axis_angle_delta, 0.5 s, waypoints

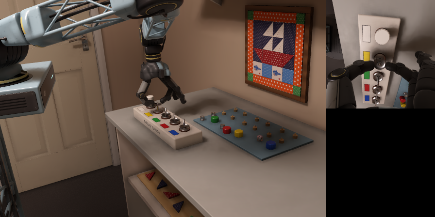R 546 228 81, 0 0 -100, 96 29 0, 25, tips 0 -27 158, 30 100 174, 0 21 160, -30 101 174. Base. Camera 351 -1066 541, 15 93 -35, 98 -19 -8

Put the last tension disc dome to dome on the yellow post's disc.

position: -0.1 0.1 -1.2; gripper: 1.1; thumb: 0.0 0.3 -0.1; index: 0.0 0.0 0.0; middle: 0.0 -0.5 -0.2; ring: 0.0 0.0 0.0
base: 0.0 0.0 0.0
